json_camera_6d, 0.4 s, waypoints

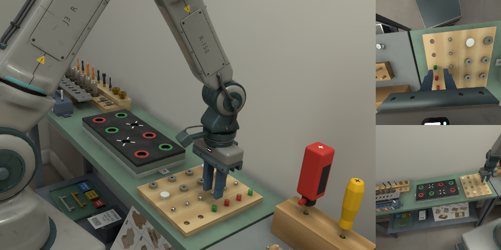R 56 143 854, -7 91 42, -60 -37 71, 26. Base. Camera 552, 6 -91 -42
{"arm": {"position": [0.056, 0.143, 0.854], "rotation": [-0.799, 0.203, -0.566, -0.597, -0.373, 0.710], "gripper": 0.026}, "base": [0.000, 0.000, 0.000]}

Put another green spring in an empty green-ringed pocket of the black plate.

{"arm": {"position": [0.063, 0.158, 0.854], "rotation": [-0.800, 0.204, -0.565, -0.597, -0.369, 0.712], "gripper": 0.026}, "base": [0.000, 0.000, 0.000]}
